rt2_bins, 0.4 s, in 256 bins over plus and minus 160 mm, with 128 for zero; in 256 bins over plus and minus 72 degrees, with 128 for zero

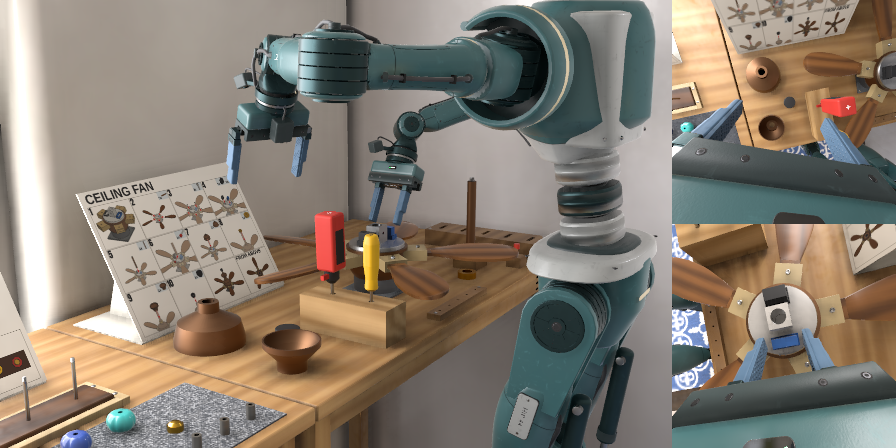R 474 -144 933, 0 47 -88, 100 -1 0, 50. L 447 297 1103, 31 -15 -94, -42 -91 0, 110. Base. Camera -469 1431 1358, 55 -80 -23, -83 -56 -1

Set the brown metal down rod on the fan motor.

0 134 66 143 130 127 134 140 128 128 128 128 128 128 0 128 128 128
